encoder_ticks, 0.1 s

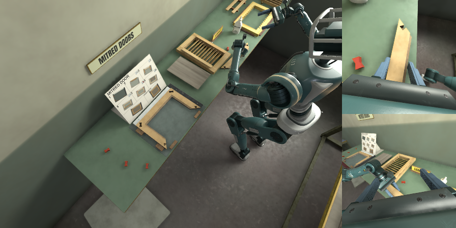R joints 34 51 -12 117 -90 62 -22, 495 -184 262, 53 76 -38, 83 -54 8, 110. L joints 43 3 -45 82 -129 80 -30, 493 -94 23, 10 -57 -82, -98 -17 0, 48. Torso joints 277. Base. Camera -43 976 1131, 35 -27 -90, -59 -80 1
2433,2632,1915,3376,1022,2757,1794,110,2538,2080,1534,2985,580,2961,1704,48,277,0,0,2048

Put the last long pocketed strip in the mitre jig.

2433,2632,1915,3377,1022,2757,1795,110,2555,2080,1539,3001,588,2984,1721,39,277,0,0,2048
